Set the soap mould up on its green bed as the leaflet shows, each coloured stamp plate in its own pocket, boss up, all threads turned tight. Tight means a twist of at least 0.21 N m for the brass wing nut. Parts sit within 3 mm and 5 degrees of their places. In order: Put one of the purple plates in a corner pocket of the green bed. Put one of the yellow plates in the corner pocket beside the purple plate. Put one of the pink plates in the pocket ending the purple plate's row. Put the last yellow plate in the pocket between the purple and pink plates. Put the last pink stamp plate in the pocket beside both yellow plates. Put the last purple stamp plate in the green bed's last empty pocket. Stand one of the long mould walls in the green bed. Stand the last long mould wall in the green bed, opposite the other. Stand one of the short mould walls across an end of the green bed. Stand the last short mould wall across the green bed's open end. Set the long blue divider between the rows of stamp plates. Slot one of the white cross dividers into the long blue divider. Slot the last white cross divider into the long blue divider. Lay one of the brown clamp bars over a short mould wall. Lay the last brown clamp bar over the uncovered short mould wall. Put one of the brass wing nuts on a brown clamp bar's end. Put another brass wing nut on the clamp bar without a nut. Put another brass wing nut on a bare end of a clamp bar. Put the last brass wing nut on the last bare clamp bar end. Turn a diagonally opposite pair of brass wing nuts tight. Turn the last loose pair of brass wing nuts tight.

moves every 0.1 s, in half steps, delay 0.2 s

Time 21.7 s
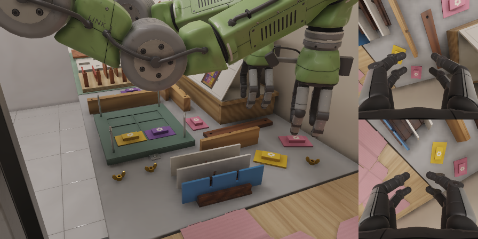C527 R560564369501600500532500595033t518475647i518525646m482525647r482476647e488525356 L547569414500600500499500600051t518534646i518467646m482467647r482533646e472519429

hold
hold
L494498501
L487502501500494500500
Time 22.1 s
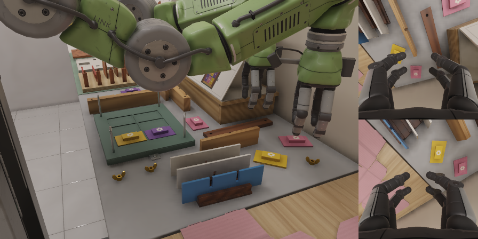C527 R561565369500600500532500595033t518475647i518525646m482525647r482476647e488525356 L548570414500600500499500600051t518534646i518467646m482467647r482533646e472520429

L473506501500486500500
L446514506500474500500
L418520510500464500500
L398526523500462500500
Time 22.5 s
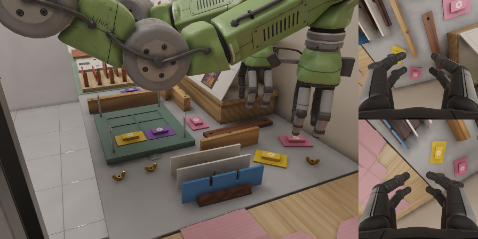C527 R561565369500600500532500595033t518475647i518525646m482525647r482476647e489525356 L545570414500600500494500600051t518534646i518467646m482467647r482533646e470521429

L392530541500466500500
L398534563501478502500
L411534578499488503500
L432536582
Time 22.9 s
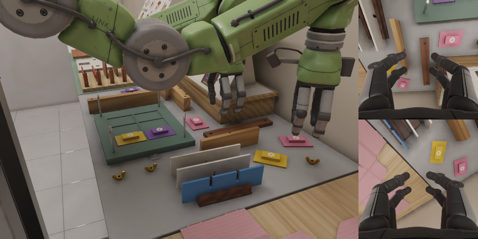C527 R561564369500600500532500595033t518475647i518525646m482525647r482476647e488525356 L525575418501600500469501595051t518534646i518467646m482467647r482533646e451533433

L451534576
L470530556
L482524533
L493516516503500501500
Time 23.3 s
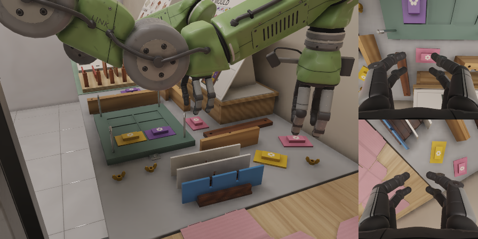C527 R561564369500600500532500595033t518475647i518525646m482525647r482476647e489525356 L511581432501600499464502593051t518534646i518467646m482467647r482533646e435539439

L496510505
hold
hold
L498500501
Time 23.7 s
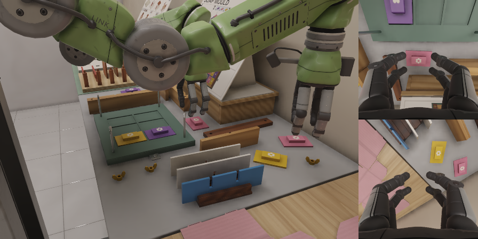C527 R561564369500600500532500595033t518475647i518525646m482525647r482476647e489525356 L508586439500600500464500593051t518534646i518467646m482467647r482533646e433540440

hold
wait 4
L499500498
hold
hold
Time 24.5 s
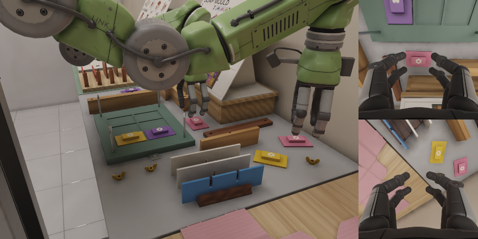C527 R561564369500600500532500595033t518475647i518525646m482525647r482476647e489525356 L508587439500600500464500593051t518534646i518467646m482467647r482533646e433540440

hold
L494512501
L492526502500502500500
L494538501
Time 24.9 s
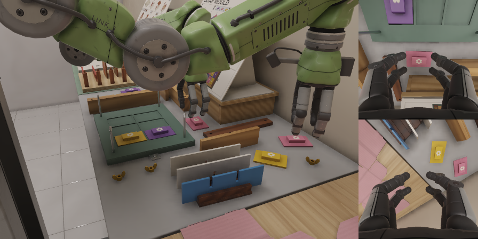C527 R561564369500600500532500595033t518475647i518525646m482525647r482476647e489525356 L508587438500600500464500593051t518534646i518467646m482467647r482533646e433540440

L497540499
L497534499
L497520499
L498508501
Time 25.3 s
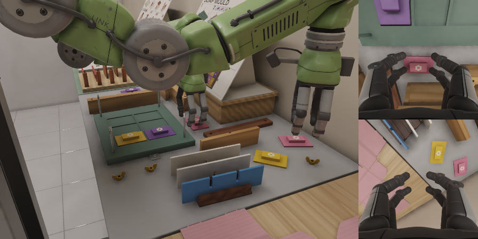C527 R561564369500600500532500595033t518475647i518525646m482525647r482476647e489525356 L508594439500600500465500594051t518534646i518467646m482467647r482533646e431541440

hold
hold
hold
hold
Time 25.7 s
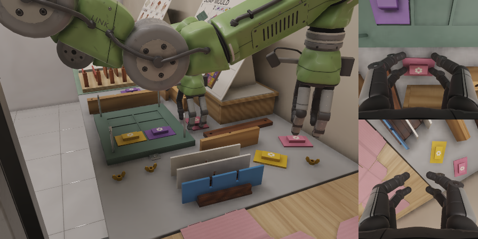C527 R561564369500600500532500595033t518475647i518525646m482525647r482476647e489525356 L508597439500600500465500594051t518534646i518467646m482467646r482533646e431542440

R495506512 Lt500495500i500505500m500505500r500495500
R492516527500502500500 L497500499t500490500i500510500m500510500r500490500
R486534549500504500500 Lt500497499i500505499m500506499r500495499
R484548569500506500500 Lt500494499i500510498m500511498r500489498
R480564578500506500500 Lt500492497i500514495m500516495r500483495
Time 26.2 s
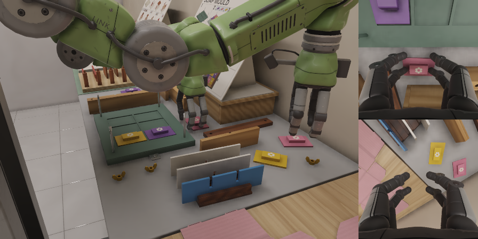C527 R560566372500600500533500594033t518475647i518525646m482525647r482476647e488526357 L508597438500600500465500594042t518529646i518471646m482470646r482530646e431542440

R482570574500506500500 Lt500491497i500514496m500517495r500482495
R485568555502504499500 Lt500494498
R491556533 Lt500498500i500503500
R494538513
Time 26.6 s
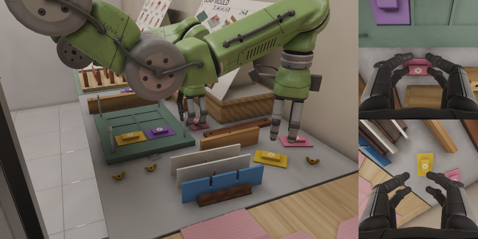C527 R557579387499600499537501593033t518475647i518525646m482525647r482476647e486532361 L507597438500600500465500594019t518520644i518485642m482473646r482528646e431542440

R497522502502502499500 L498498501
R497510499 L498488501r500484496
L497474499500498500500m500516496
L491458500500490500500t500501500i500499500m500515496r500485496
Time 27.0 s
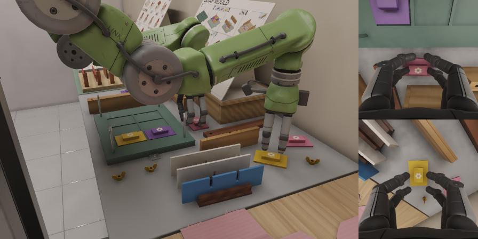C527 R556588391499600500538500592033t518475647i518525646m482525647r482476647e485534362 L507597439500600500465500594014t518518644i518488642m482473646r482528646e431542440

L481452504500476500500
L465466506500452500500i500498500m500514496
L447486507500430500500i500500499m500515496r500484496
L434498510500410500500t500499500i500501500m500516496
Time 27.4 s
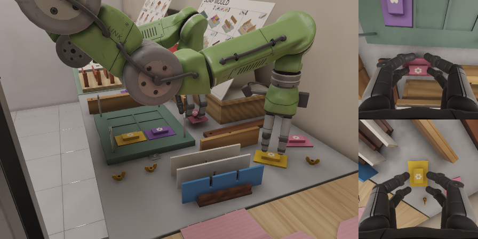C527 R556589391500600500538500592033t518475647i518525646m482525647r482476647e485535362 L506591439500600500460500592015t518519644i518487642m482473646r482528646e430541440

L428502511498398501500i500501500
R498500501 L425506513498394501500
L425506510501396502500
L432506509501404502500
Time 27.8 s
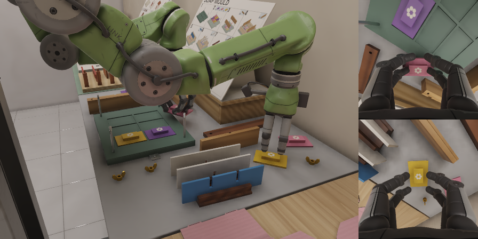C527 R556589391500600500538500592033t518475647i518525646m482525647r482476647e485535362 L493588440501600500413501549015t518518644i518487642m482473646r482528646e417543441

L440506509500416500500t500501500m500515496
L456506507500438500500i500499500r500485496
L472504504500460500500
L487502501500482500500r500484496
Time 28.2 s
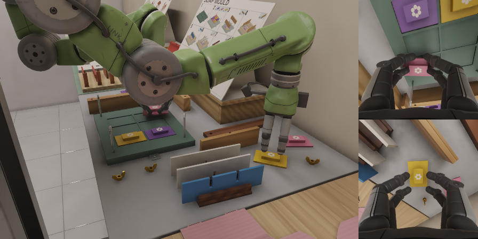C527 R556589392500600500538500592033t518475647i518525646m482525647r482476647e485535362 L479589442501600500402501481015t518518644i518487642m482473646r482528646e403543440

L495502498t500499500i500501500m500516496
hold
hold
R497498499
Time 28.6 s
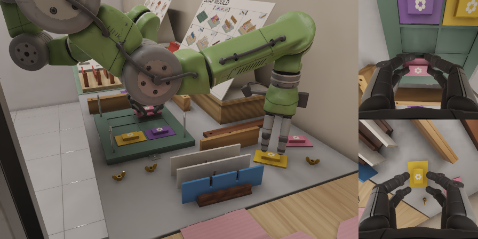C527 R556589392500600500538500592033t518475647i518525646m482525647r482476647e485535362 L475590443501600500407501463016t518519644i518487642m482473646r482528646e399543440

Lt500501500i500499500m500515496
Lr500485496
Li500498500m500514496r500486496
Li500499500m500515496r500485496
Lt500499500i500501500m500516496r500484496
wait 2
R499498498
Lt500501500
